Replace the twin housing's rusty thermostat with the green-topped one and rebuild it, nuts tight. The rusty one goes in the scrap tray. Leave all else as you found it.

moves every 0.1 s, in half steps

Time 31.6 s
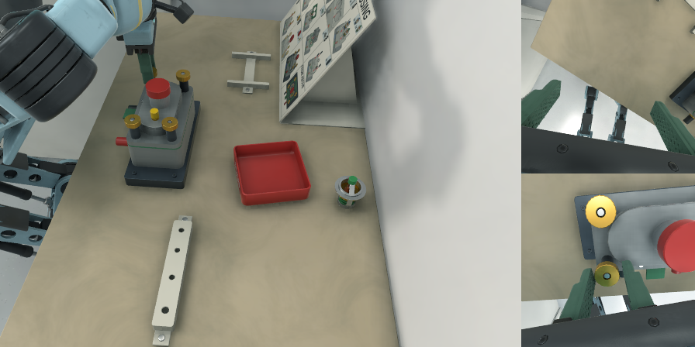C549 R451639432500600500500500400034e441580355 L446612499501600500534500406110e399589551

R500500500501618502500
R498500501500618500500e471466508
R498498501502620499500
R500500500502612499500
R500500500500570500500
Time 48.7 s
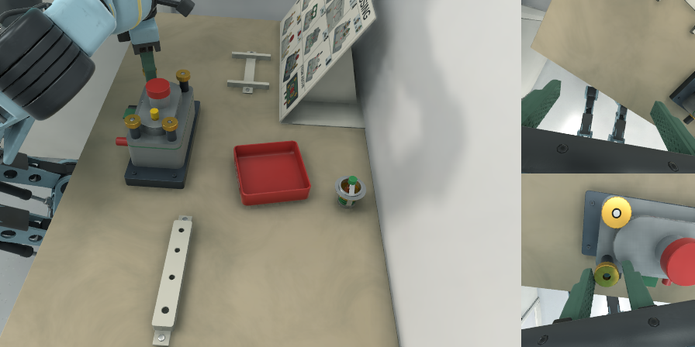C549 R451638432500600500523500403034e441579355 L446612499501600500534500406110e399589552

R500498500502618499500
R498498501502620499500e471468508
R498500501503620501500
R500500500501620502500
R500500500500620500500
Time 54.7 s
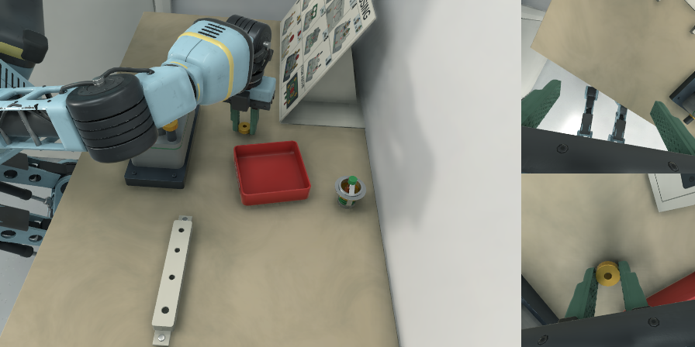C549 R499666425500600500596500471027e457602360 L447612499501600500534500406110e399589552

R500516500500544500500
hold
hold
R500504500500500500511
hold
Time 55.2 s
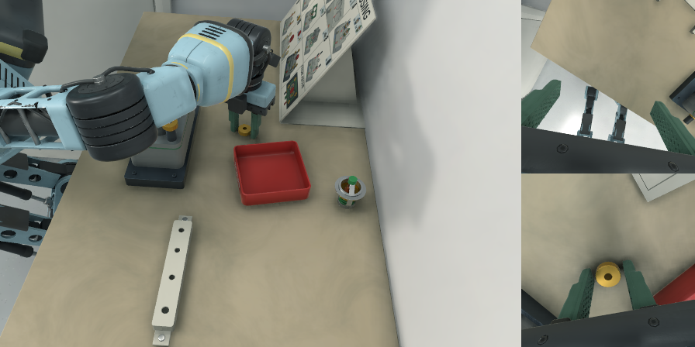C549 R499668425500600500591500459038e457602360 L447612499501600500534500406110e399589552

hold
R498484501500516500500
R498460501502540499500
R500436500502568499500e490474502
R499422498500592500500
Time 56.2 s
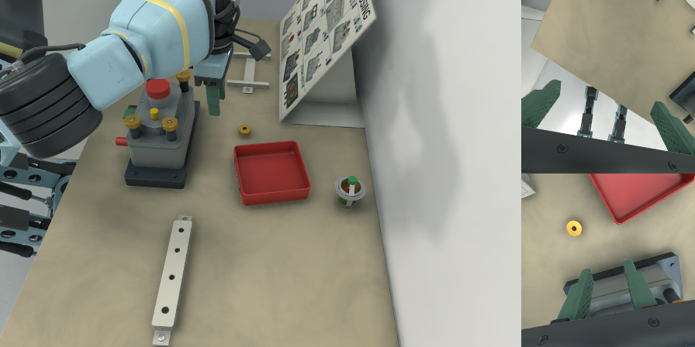C549 R484638411501600500478501402038e443588348 L446612499501600500534500406110e399589551

R417446426501608502500
R418458428501608502500
R424472432501608502500
R447500453501608502500
R478530480501606502500e482510479
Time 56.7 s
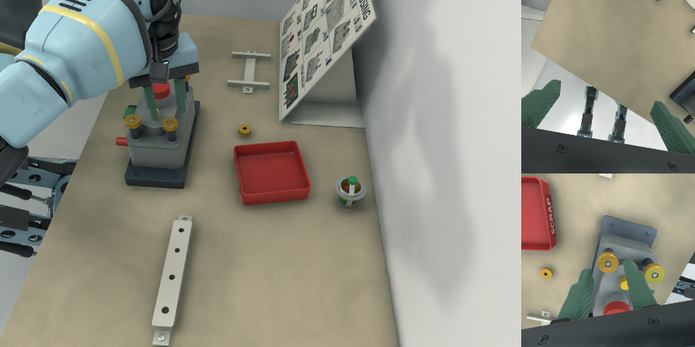C549 R466632396501600500406501466038e427589330 L446612499501600500534500406110e399589552

R497544497499592503500e498506494
R503542501501574502500e501504497
R500526500500546500500e499502498
R498510501
R500502500
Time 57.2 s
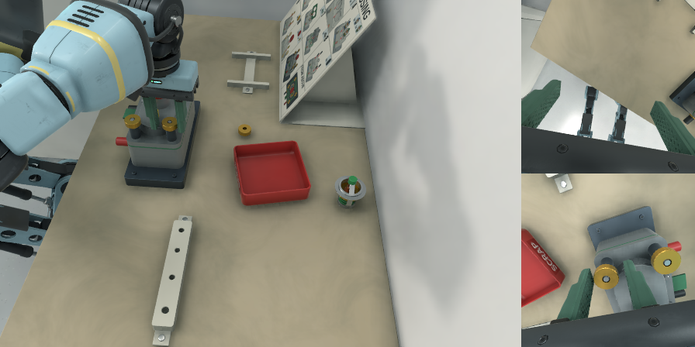C549 R466639396500600500401500512038e427590329 L446612499501600500534500406110e399589552

hold
R500500500500498500462
R500500500500464500500
R501500497500418500500
R497500499498388501500
R497500499498378501500e513522495
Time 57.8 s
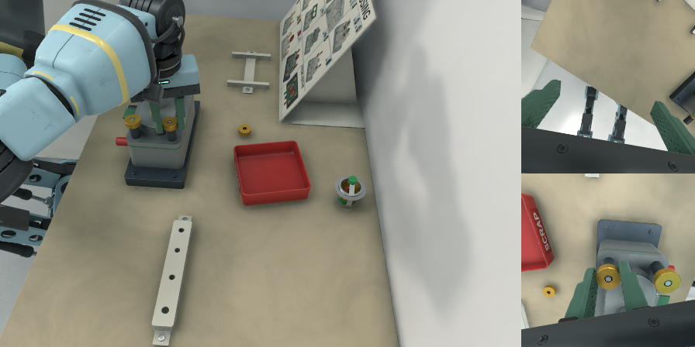C549 R467639396501600500407500463027e428592328 L447612499501600500534500406110e399589551

R497500499498378501500
R495500498498378501500
R495500498498378501500
R495500498498378501500e509520497
R494500496498378501500
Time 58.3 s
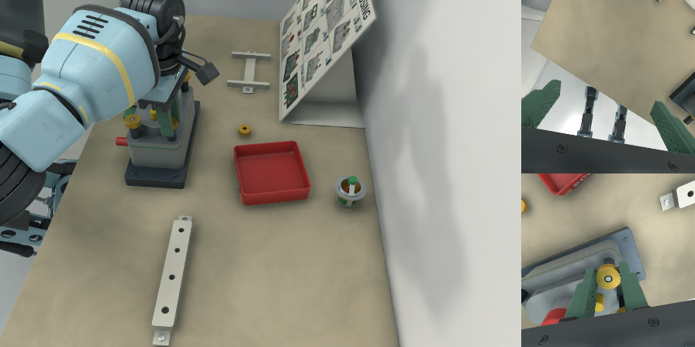C549 R467639396501600501482501402027e430597327 L447612499501600500534500406110e399589552

R494500496496378501500
R495500493496378501500
R495500493496378499500e508514499
R495500493496378499500e508516497
R495500491496378499500e506512500
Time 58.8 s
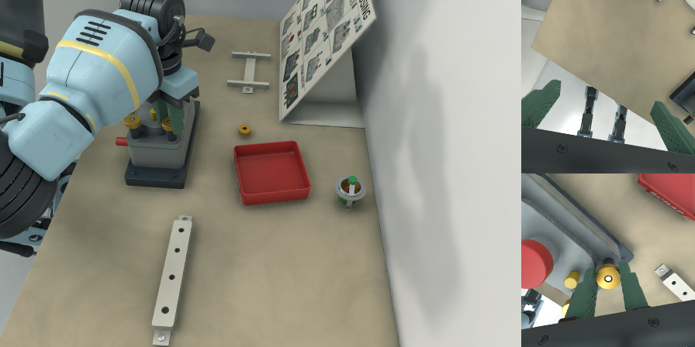C549 R467639396500600502587501450027e432600327 L447612499501600500534500406110e399589552

R497500491496380499500e504508501
R497500491496380499500e504508499
R498500490496378499500e506510500
R498500490497378497500e504510501
R498500490497378497500e504510501
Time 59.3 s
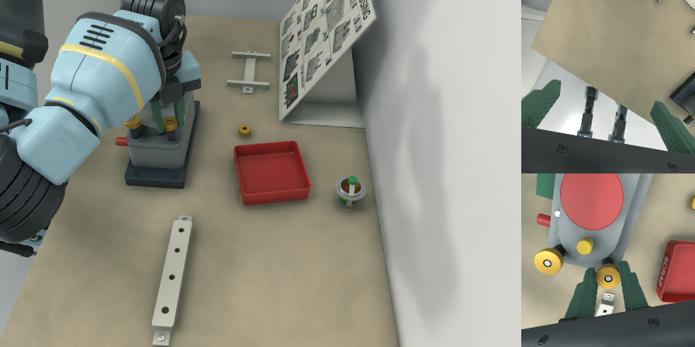C549 R467639396499600501583500556027e434603327 L447612499501600500534500406110e399589552

R499500492497378499500e504510499
R499500492497378499500e504510499
R501500491497380499500e504510499
R501500491497380499500e502506499
R501500491497378499500e504510501
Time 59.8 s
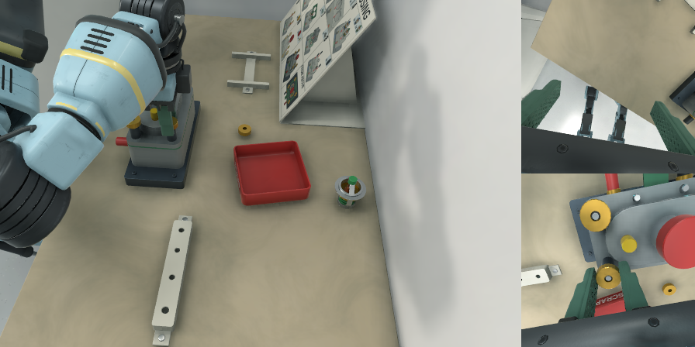C549 R466639396499600501487499599027e435605327 L446612499501600500534500406110e399589551

R502500493497378499500
R500500494497380499500
R500500494497414499500
R500500494497462499500
hold
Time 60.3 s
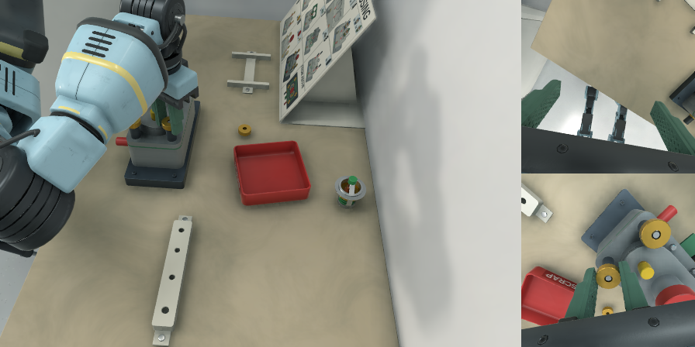C549 R467639396499600501418499557027e435606327 L447612499501600500534500406110e399589551

hold
R501500496497548499510
R501500496497598499507
R499500498499620498500e497496499
R500500500500620500500
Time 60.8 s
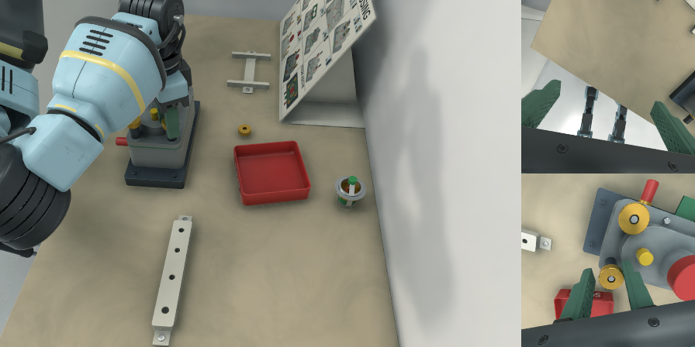C549 R466639395500600500462500592034e435605327 L446612499501600500534500406110e399589551

R500500500500620500500
R502500499500620500500
R500500500502620499500
R500500500502620499500e497498499
R500500500500620500500
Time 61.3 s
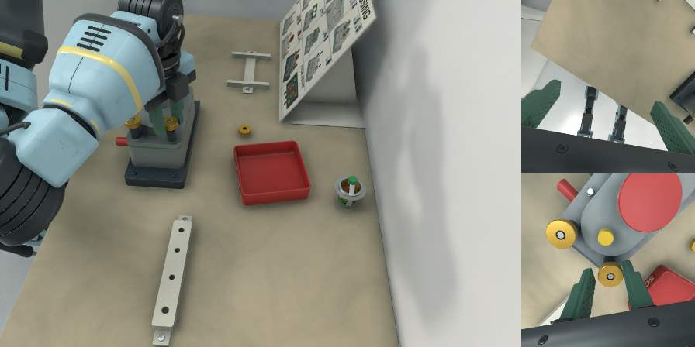C549 R466639395500600500557500582034e434603327 L447612499501600500534500406110e399589552

R502500499501620502500
R500500500503620501500
R498500501502620499500
R500500500500620500500e496492499
R500500500501620502500
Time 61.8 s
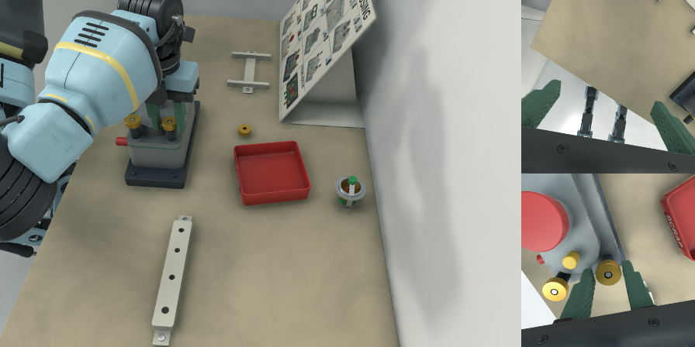C549 R466639395500600500599500485034e432600327 L446612499501600500534500406110e399589551

R500500500503620501500
R500498500502620499500
R500500500500620500500e496492501
R500500500501620502500
R500500500501620502500
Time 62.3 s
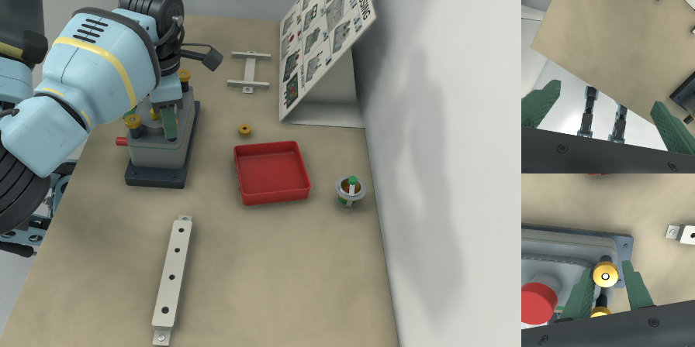C549 R467639395500600500519500402034e431598327 L446612499501600500534500406110e399589551

R500500500502620499500
R501500502502620499500e494488500
R500500500500620500500
R500500500500620500500
R500500500500612500500
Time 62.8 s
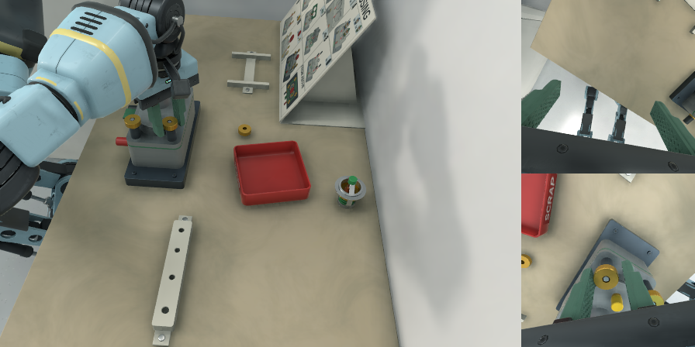C549 R467639395500600500420500439034e428593328 L447612499501600500534500406110e399589552

R500500500502572499500
R500500500
R500500500500504500500
hold
R500500500500492500466e504508499
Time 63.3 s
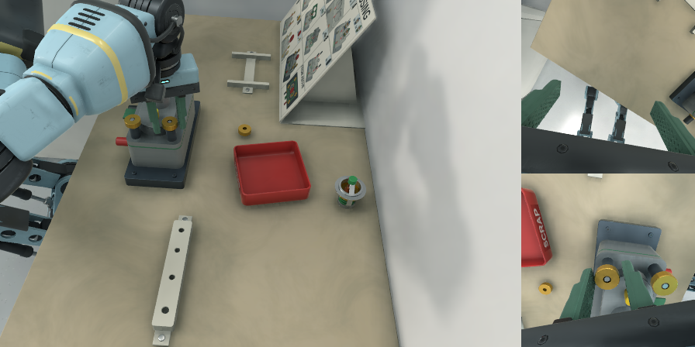C549 R467639395500600500405500468034e427592328 L447612499501600500534500406110e399589552

R500500500500450500500e508516497
R497500499498406501500
R496500499498384501500
R495500498498378501500
R495500498498376501500e509518497
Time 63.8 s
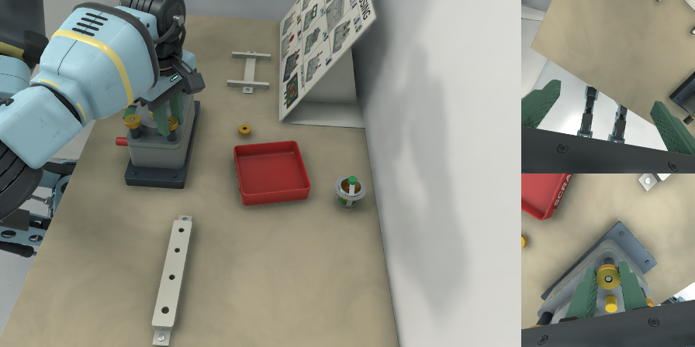C549 R467639396501600500446501416026e429595328 L447612499501600500534500406110e399589551

R495500498498378501500
R494500496498378501500
R493500494496378501500
R493500494496378501500e508514499
R495500493496378501500e510518498
